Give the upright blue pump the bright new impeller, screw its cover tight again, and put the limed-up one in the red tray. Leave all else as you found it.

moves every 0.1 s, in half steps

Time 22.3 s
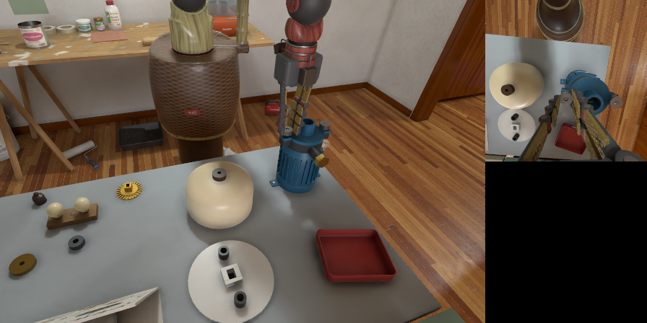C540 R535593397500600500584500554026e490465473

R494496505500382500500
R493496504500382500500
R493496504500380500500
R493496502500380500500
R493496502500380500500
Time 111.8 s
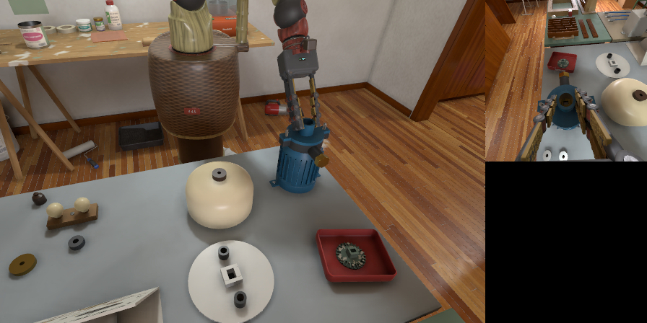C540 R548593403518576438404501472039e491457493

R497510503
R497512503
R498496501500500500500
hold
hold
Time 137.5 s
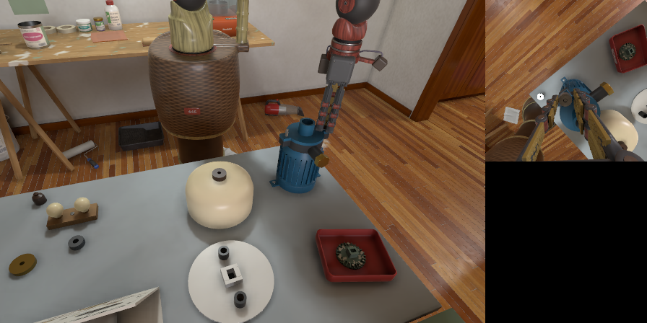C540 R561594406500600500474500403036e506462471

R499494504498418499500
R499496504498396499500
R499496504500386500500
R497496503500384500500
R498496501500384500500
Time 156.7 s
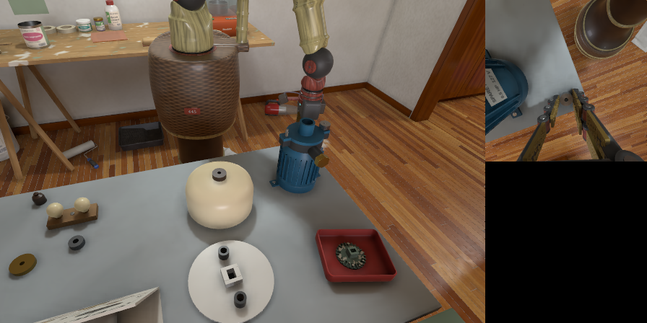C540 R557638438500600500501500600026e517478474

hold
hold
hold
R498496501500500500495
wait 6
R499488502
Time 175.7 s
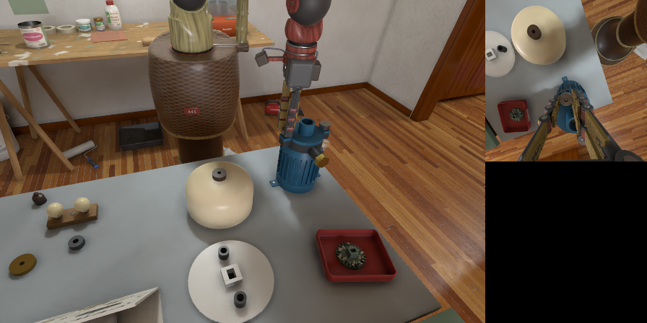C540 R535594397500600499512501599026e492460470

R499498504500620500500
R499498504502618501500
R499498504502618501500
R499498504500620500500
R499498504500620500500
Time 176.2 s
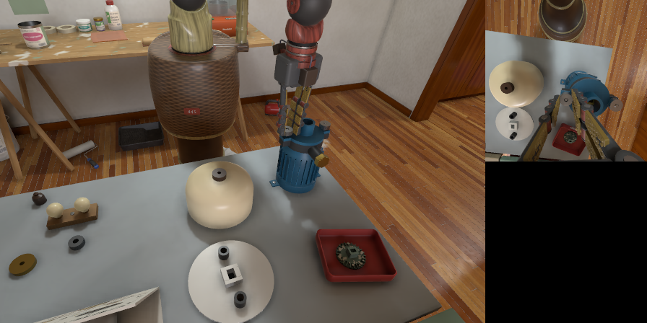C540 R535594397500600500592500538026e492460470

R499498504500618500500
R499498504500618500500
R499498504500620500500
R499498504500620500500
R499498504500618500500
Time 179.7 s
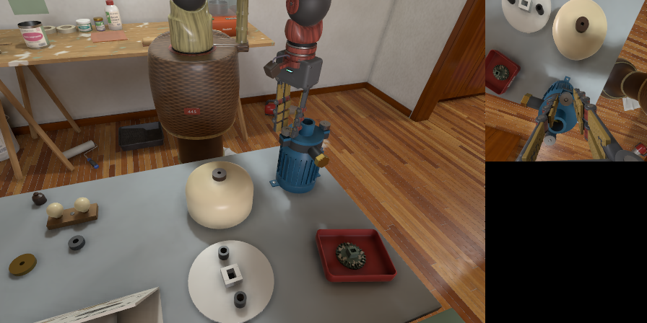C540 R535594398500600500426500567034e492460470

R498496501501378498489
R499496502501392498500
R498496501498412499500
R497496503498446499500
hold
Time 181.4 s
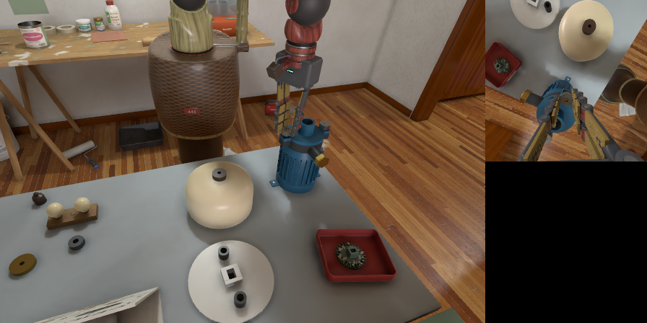C540 R535594397500600500434501575026e492460470

R497498503502624501500
R497498503499624502500
R497498503501626502500
R497498503502626501500
R499498504501624498500
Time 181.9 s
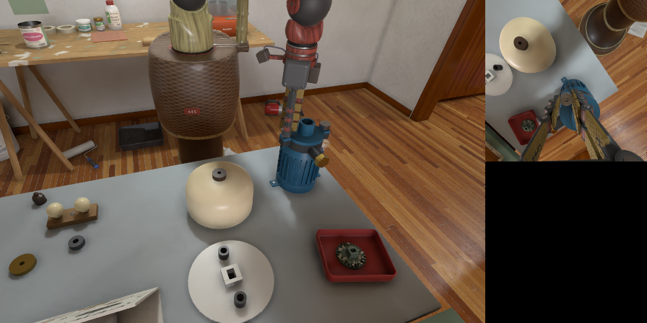C540 R535594397500600500538500592026e492460470

R499498504500624500500
R499498504500624500500
R499498504502624501500
R499498504500626500500
R499498504500626500500
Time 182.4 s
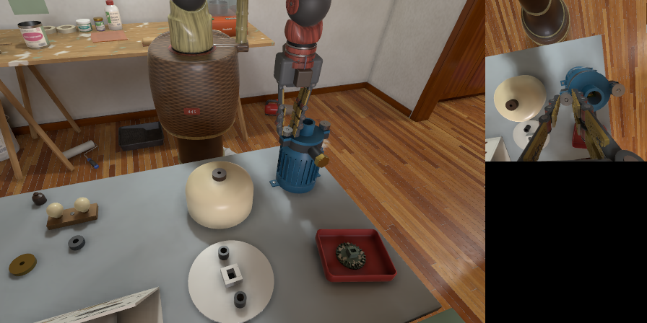C540 R535594397500600500600500507026e492460470

R499498504500624500500
R501498504500624500500
R501498504500624500500
R501498502501624498500
R501498502501624498500
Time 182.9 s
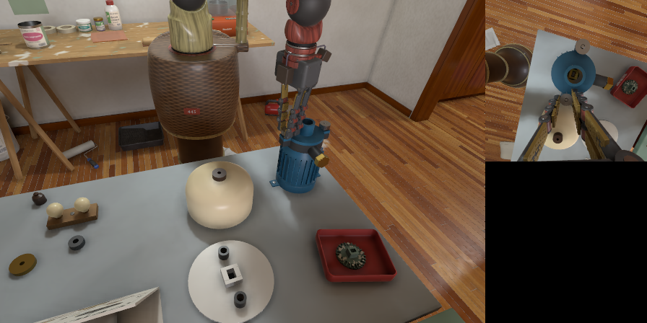C540 R535594398500600500552500414026e492460470

R499498502500626500500
R499498502500626500500
R499498502500620500510
R499498502500594500508
R499498502500558500500
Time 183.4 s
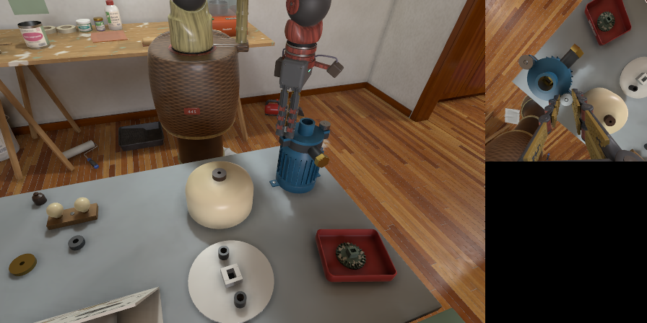C540 R535594398500600500453500412026e492460470

R499496502501506498500
R499494502501458498500
R498494501498418499500
R498496501498394499500
R498496501500382500500
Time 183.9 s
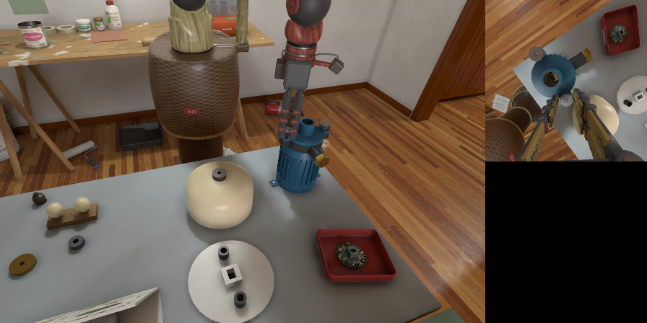C540 R535594398500600500492500400034e492460470

R498496501500380500500
R496496501501382498500
R496496501501382498500
R496496499500382500500
R499496498498380499500
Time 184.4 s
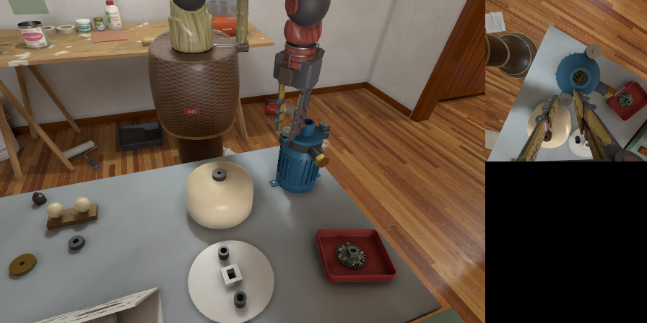C540 R535594397500600500583500444034e492461470

R500496500498380499500
R499496504501382498500
R497498510500382500500
R494498519502380501500
R494492515499380498500
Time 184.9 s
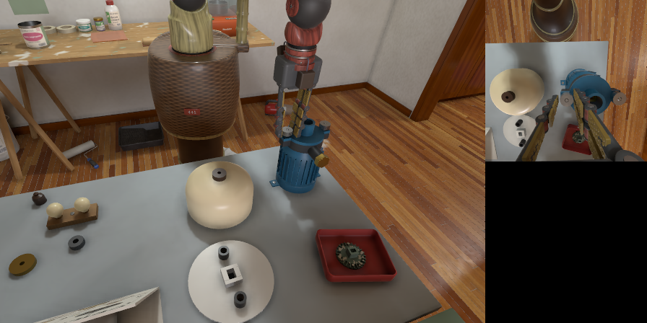C540 R535594398500600500590500544034e492460470

R495494503499380498500
R496500499500380500500
R501500496500380500500
R502498499500382500500
R502496501498382499500
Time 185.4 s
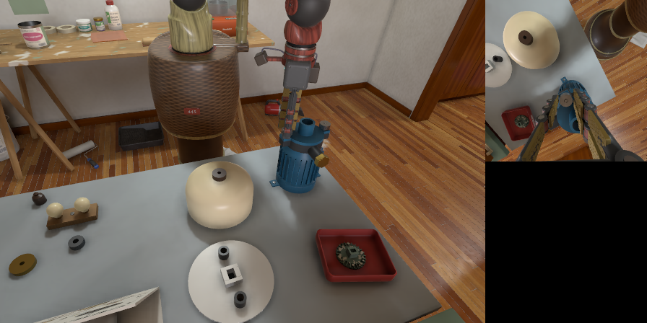C540 R535594398500600500516500599034e492461470

R499494502498380499500
R499494504499380498500
R497496503501382498500
R498498501500382500500
R498498501498382499500
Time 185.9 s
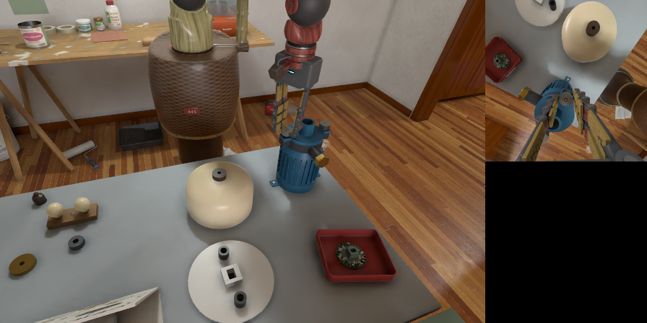C540 R535594398500600500416500554034e492461470

R499496502498386499486
R497496503500410500500
R498496501500444500500
R498496501500498500500
R498496501500546500500
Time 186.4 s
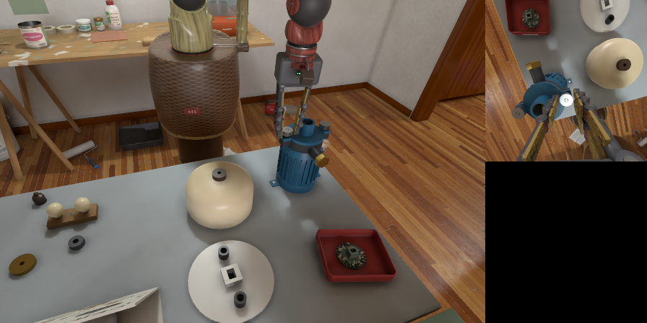C540 R535594397500600500400500495033e492461470

R499496504500588500500
R497496503500612500500
R497496503500624500500
R499496504500626500492
R499496504500626500500
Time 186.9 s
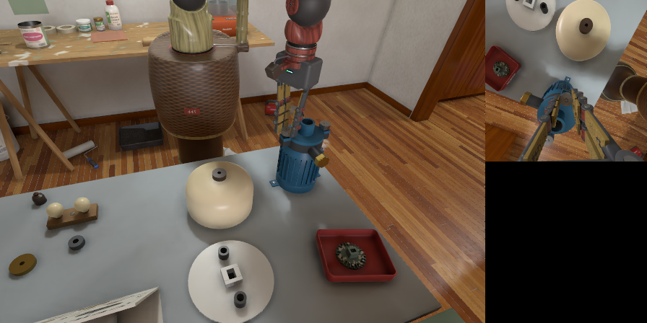C540 R535594397500600500438500578026e492460470

R499496504500626500500
R499496504502626501504
R499496504502626501500
R499496504500626500500
R499496504500626500500
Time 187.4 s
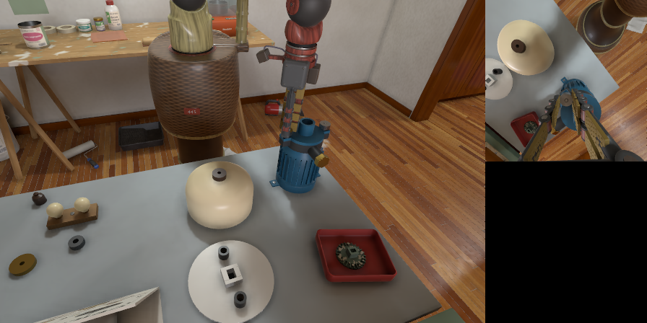C540 R535594397500600500533501594025e492460470

R499496504501626498500
R499496504501626498500
R499496502500626500500
R499496502502626501500
R499496502500626500500
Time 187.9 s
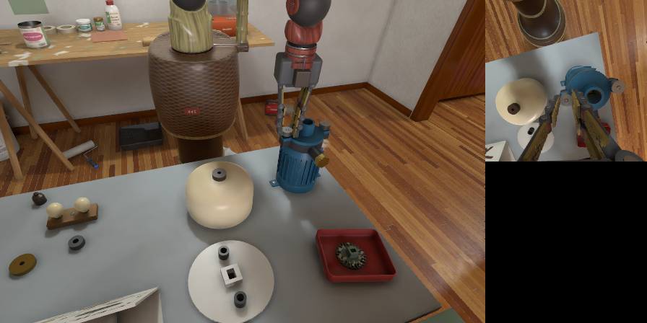C540 R535594398500600500599500512025e492461470

R499496502500626500500
R499496502500626500500
R499496502500628500500
R499496502500626500500
R499496502500626500500
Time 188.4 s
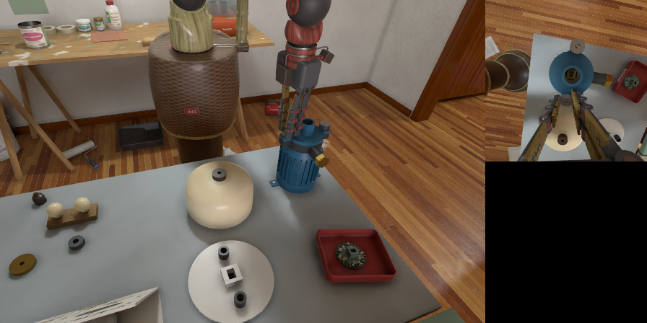C540 R535594398500600500553500415025e492461470

R498496501500626500500
R495496503500622500500
R497496503500460500490
hold
hold
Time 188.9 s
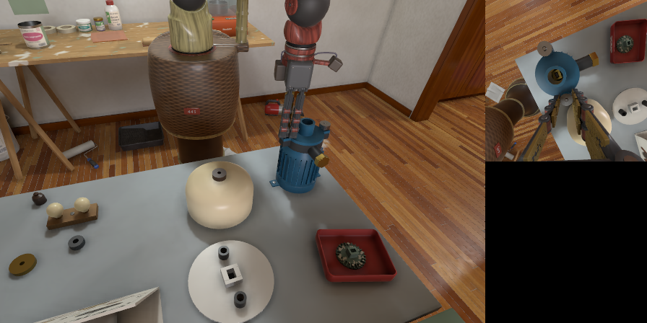C540 R535594398500600500499500400026e492461470

hold
hold
R499496502500500500504
hold
hold
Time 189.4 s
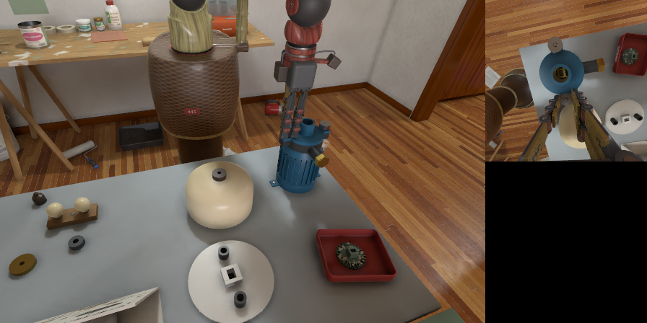C540 R534594397499600500518500402025e492461470

hold
R499496504500500500510
hold
hold
hold
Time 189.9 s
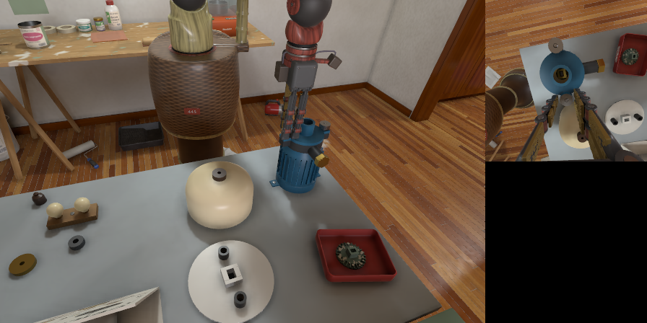C540 R535594398499600500518500402035e492461470

R498488501
R499462502501498498500
R501432511498500493540
R497408532495510482540
R488404561495522469540
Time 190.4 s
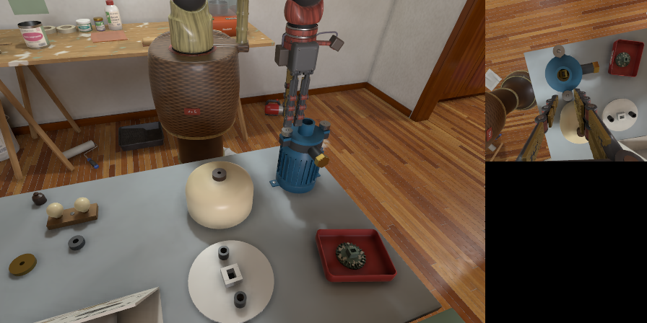C540 R535583400505600499516498401036e487454477

R483420587497528455540
R479440600498530449540
R480452603501530448540
R481454599503530449533e433470605
R483458591504524453500e444482596
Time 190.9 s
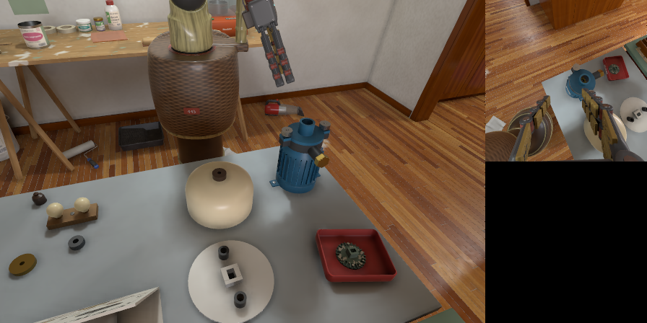C540 R531567424545589490489494401075e467441507

R484462581504516464500e457490583
R488474561505508476500
R492480539504504487500
R494492519
R497496510
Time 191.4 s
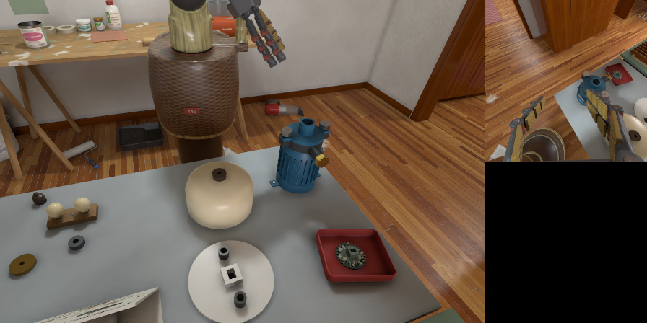C540 R528561438560579487480499402090e460440522

R496498505501498498500
hold
R497496503
hold
hold
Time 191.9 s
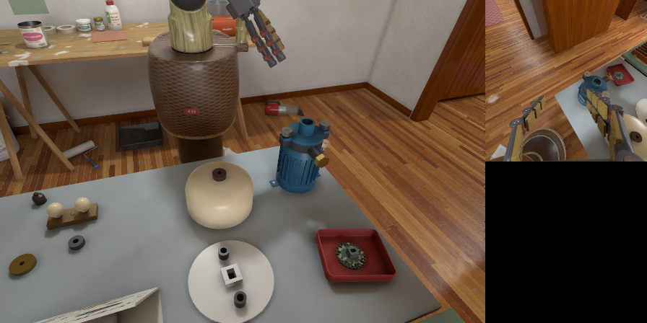C540 R528561438561578488480500402090e460440522

hold
hold
hold
hold
hold
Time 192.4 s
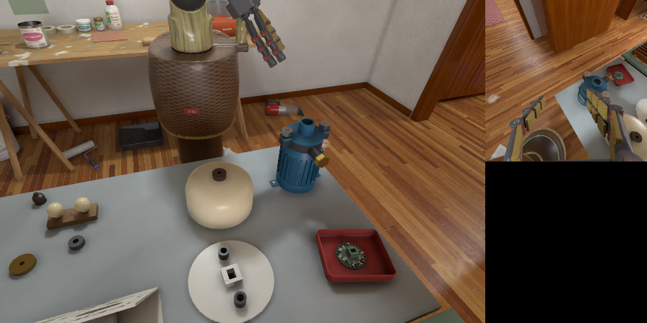C540 R528561438561578488480500402090e460440522

hold
hold
hold
hold
hold
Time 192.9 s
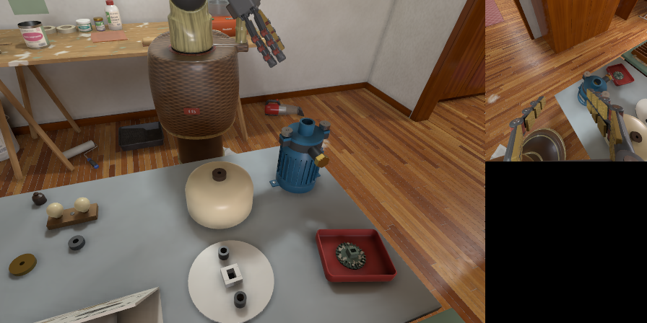C540 R528561438561578488480500402090e460440522

done
